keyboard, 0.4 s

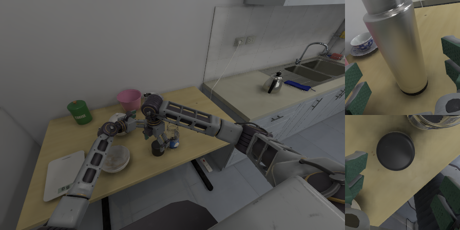R -82 568 444, -1 100 1, 76 2 -65, 99. L -180 555 617, 52 32 79, 84 0 -55, 106. Camera 1529, 0 66 75, 100 0 0

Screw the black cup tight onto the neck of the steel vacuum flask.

R> a1 f39 w25 L> d22 f2 w37
